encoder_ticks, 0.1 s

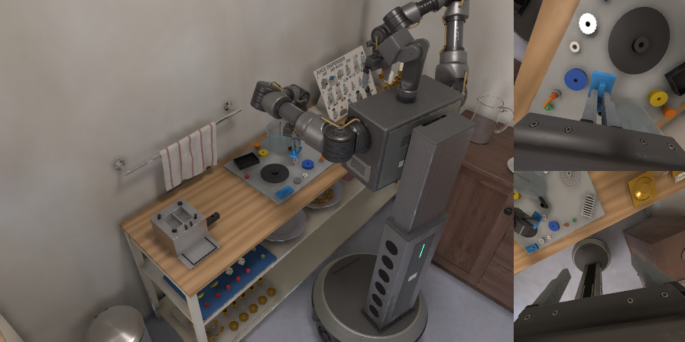R joints 149 28 -122 133 -55 38 -169, 373 -200 1177, 0 0 -100, 0 -100 0, 110. L joints 91 10 -116 90 -64 2 115, 521 96 853, 0 -1 -100, 82 57 0, 9. Torso joints 759. Base. Camera -732 1023 2094, 65 -37 -66, -52 -85 -4
3748,2372,665,3557,1421,2478,130,110,3089,2159,727,3068,1322,2066,3353,9,759,0,0,2048

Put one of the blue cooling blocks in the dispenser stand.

3746,2371,665,3558,1422,2476,132,110,3099,2249,726,3143,1313,2043,3393,7,760,0,0,2048
